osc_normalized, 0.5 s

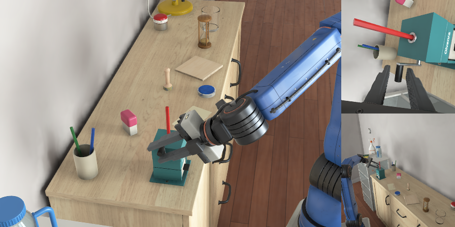R 641 441 132, 81 13 -57, -55 -18 -82, 35. Camera 71 1248 954, 45 -68 -58, -85 -52 -4

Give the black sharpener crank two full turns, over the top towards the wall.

[-0.140, -0.014, 0.095, 0.000, 0.000, 0.000, 0.46]
